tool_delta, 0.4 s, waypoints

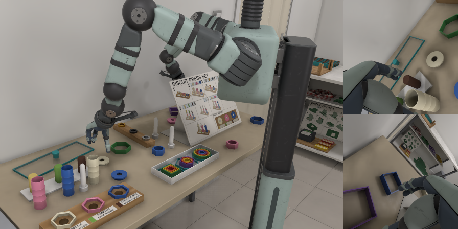R 91 576 1680, -1 100 -1, 78 1 62, 76, tips 13 -5 105, 20 84 105, 5 83 105, -9 34 55. L -217 534 1008, 1 100 1, 73 0 -68, 81, tips 12 9 104, 20 -87 105, 5 -88 105, -8 -34 55. Base. Camera 681, 2 38 93, 100 -5 0

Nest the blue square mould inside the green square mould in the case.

R509605540500500545499t500500500i500500500m500500500r500500500 L500500500t500500500i500498500m500500500r500500500 B500500500
